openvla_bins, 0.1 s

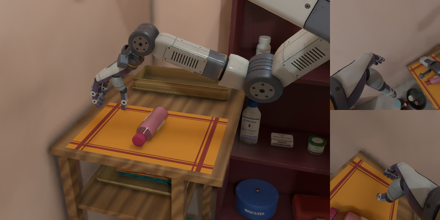R -156 -17 1012, 1 88 47, -95 -13 26, 63, tips 15 8 125, 21 86 126, 4 86 126, -12 86 122, -28 88 109. L -141 -303 642, 1 88 47, 95 13 -27, 96, tips 15 12 123, 21 -106 124, 4 -106 125, -13 -107 122, -28 -104 102. Camera 538, -1 -88 -47

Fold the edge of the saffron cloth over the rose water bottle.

128 128 128 128 128 128 160 128 129 128 128 128 128 128 126 128 128 127 128 128 126 128 128 128 128 128 128 128 255 128 128 128 128 128 128 128 128 128 128 128 128 128 128 128
